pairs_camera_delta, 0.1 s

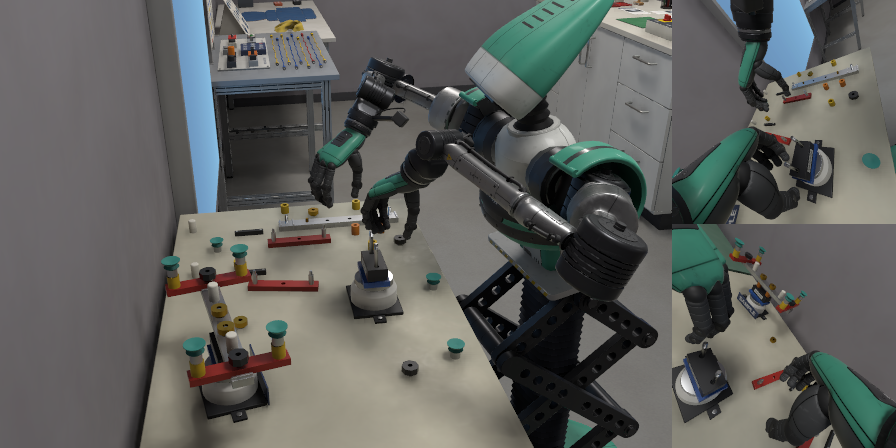R 11 -57 1467, 3 90 44, -81 28 -52, 53, tips 15 13 125, 21 81 126, 4 81 125, -12 81 122, -28 83 109. L 113 8 1337, 3 90 44, 72 29 -63, 38, tips 15 -20 124, 21 -73 125, 4 -74 125, -12 -75 121, -28 -76 109. Base. Camera 786, -3 -90 -44

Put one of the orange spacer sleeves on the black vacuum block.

R: position x=-13 y=-10 z=+49 rotation rx=-0.3 ry=-9.0 rz=-4.4 grip=+1 thumb thumb_x=+0 thumb_y=+0 thumb_z=+0 index index_x=+0 index_y=+0 index_z=+0 middle middle_x=+0 middle_y=+0 middle_z=+0 ring ring_x=+0 ring_y=+0 ring_z=+0 little little_x=+0 little_y=+0 little_z=+0 | L: position x=-1 y=-21 z=+52 rotation rx=+0.1 ry=+4.5 rz=+2.2 grip=+1 thumb thumb_x=+0 thumb_y=+0 thumb_z=+0 index index_x=+0 index_y=+0 index_z=+0 middle middle_x=+0 middle_y=+0 middle_z=+0 ring ring_x=+0 ring_y=+0 ring_z=+0 | base forward=+0 left=+0 turn_left=+0.0
